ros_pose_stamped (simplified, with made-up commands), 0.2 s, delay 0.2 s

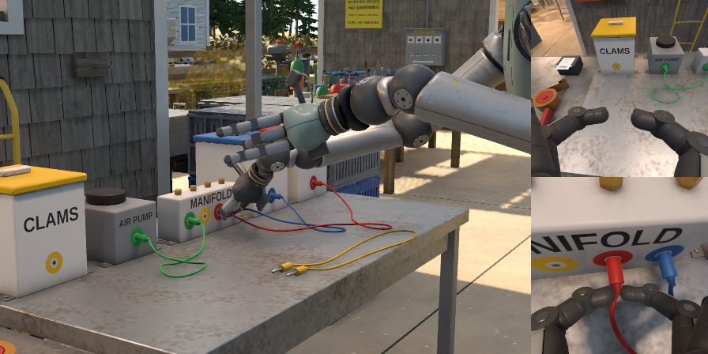R 776 -193 846, 57 -38 -73, -42 -90 15, 4, tips 0 -13 128, 23 96 134, 0 8 130, -23 97 134. L 576 387 1100, 90 -20 -39, -27 -95 -14, 22, tips 0 21 129, 23 -99 132, 0 -19 131, -23 -100 131. Base. Camera 261 1672 1286, 22 -96 -17, -98 -22 0
right_pose: {position: {x: 0.7756, y: -0.1926, z: 0.8462}, orientation: {x: 0.912, y: -0.175, z: 0.341, w: 0.145}}
right_gripper: {position: 0.0038}
right_thumb: {thumb_x: 0.0000, thumb_y: -0.0134, thumb_z: 0.1280}
right_index: {index_x: 0.0230, index_y: 0.0959, index_z: 0.1345}
right_middle: {middle_x: 0.0000, middle_y: 0.0081, middle_z: 0.1303}
right_ring: {ring_x: -0.0230, ring_y: 0.0973, ring_z: 0.1339}
left_pose: {position: {x: 0.5759, y: 0.3875, z: 1.1003}, orientation: {x: 0.818, y: -0.155, z: 0.554, w: 0.017}}
left_gripper: {position: 0.0216}
left_thumb: {thumb_x: 0.0000, thumb_y: 0.0207, thumb_z: 0.1288}
left_index: {index_x: 0.0230, index_y: -0.0991, index_z: 0.1322}
left_middle: {middle_x: 0.0000, middle_y: -0.0185, middle_z: 0.1308}
left_ring: {ring_x: -0.0230, ring_y: -0.1004, ring_z: 0.1312}
base: {forward: 0.0000, left: 0.0000, turn_left: 0.000}

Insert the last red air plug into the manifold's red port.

right_pose: {position: {x: 0.7729, y: -0.1918, z: 0.8516}, orientation: {x: 0.912, y: -0.174, z: 0.341, w: 0.145}}
right_gripper: {position: 0.0237}
right_thumb: {thumb_x: 0.0000, thumb_y: -0.0227, thumb_z: 0.1294}
right_index: {index_x: 0.0230, index_y: 0.1022, index_z: 0.1300}
right_middle: {middle_x: 0.0000, middle_y: 0.0191, middle_z: 0.1303}
right_ring: {ring_x: -0.0230, ring_y: 0.1023, ring_z: 0.1288}
left_pose: {position: {x: 0.5761, y: 0.3873, z: 1.1002}, orientation: {x: 0.818, y: -0.156, z: 0.554, w: 0.017}}
left_thumb: {thumb_x: 0.0000, thumb_y: 0.0208, thumb_z: 0.1291}
left_index: {index_x: 0.0230, index_y: -0.1032, index_z: 0.1282}
left_middle: {middle_x: 0.0000, middle_y: -0.0191, middle_z: 0.1308}
left_ring: {ring_x: -0.0230, ring_y: -0.1031, ring_z: 0.1286}
base: {forward: -0.0001, left: 0.0000, turn_left: 0.000}
